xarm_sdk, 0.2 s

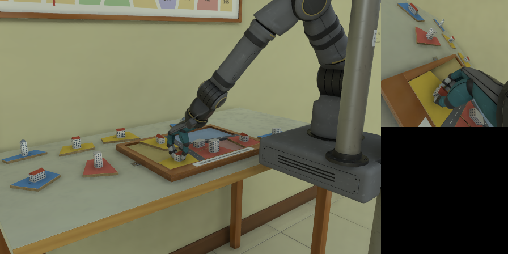R 337 341 37, 0 0 -100, 97 24 0, 19, tips 13 23 105, 18 55 106, 3 55 106. Base. Camera -418 877 378, 76 -59 -27, -61 -79 0
arm.set_servo_cartesian([337.3, 341.4, 37.0, 179.9, 0.2, 103.8])
arm.set_gripper_position(202)
arm.move_thumb(12.8, 23.3, 104.9)
arm.move_index(18.0, 54.9, 105.6)
arm.move_middle(2.9, 55.2, 105.6)
base.move(0.0, 0.0, 0.0)

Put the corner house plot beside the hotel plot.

arm.set_servo_cartesian([337.5, 341.6, 59.5, 179.9, 0.2, 103.8])
arm.set_gripper_position(245)
arm.move_thumb(12.8, 20.3, 104.9)
arm.move_index(17.9, 56.2, 105.6)
arm.move_middle(2.9, 58.2, 105.6)
base.move(-0.1, 0.0, 0.0)
